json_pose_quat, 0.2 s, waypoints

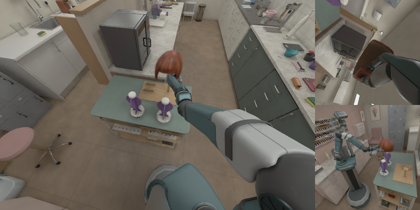R 286 593 481, 79 58 -19, -52 81 27, 0, tips 16 37 124, 21 51 125, 4 53 125. Base. Head 63 57. Camera -28 235 891, 25 48 -84, 89 -46 0
{"arm": {"position": [0.286, 0.593, 0.481], "rotation": [0.570, -0.135, 0.761, 0.279], "gripper": 0.000, "thumb": [0.016, 0.037, 0.124], "index": [0.021, 0.051, 0.125], "middle": [0.004, 0.053, 0.125]}, "base": [0.000, 0.000, 0.000], "head": [1.098, 1.001]}

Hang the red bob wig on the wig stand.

{"arm": {"position": [0.281, 0.579, 0.447], "rotation": [0.569, -0.135, 0.761, 0.281], "thumb": [0.022, 0.053, 0.119], "index": [0.021, 0.045, 0.122], "middle": [0.005, 0.044, 0.121]}}
